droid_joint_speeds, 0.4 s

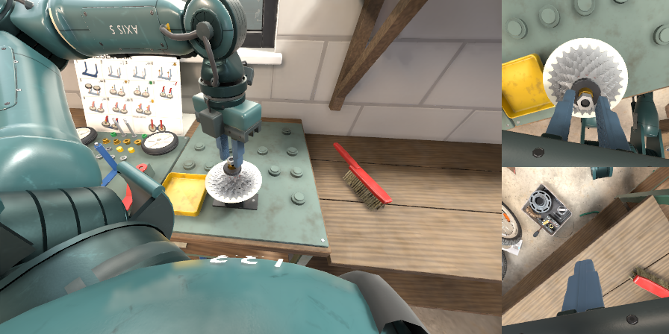R joints 134 62 -109 117 -63 99 -127, 361 -268 194, 0 0 -100, 0 100 0, 0. L joints 137 62 -111 134 -60 91 66, 293 221 160, 0 0 -100, -5 -100 0, 26. Torso joints 291. Base. Head 33 45. Camera 97 45 391, 59 39 -71, 55 -84 0

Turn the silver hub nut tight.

[0.00, 0.00, 0.00, 0.00, 0.00, -0.01, 0.00, 1.00, 0.19, -0.03, -0.22, 0.00, 0.04, -0.10, 2.17, 0.76, 0.003, 0.000, 0.000, 0.000, 0.00, 0.00]
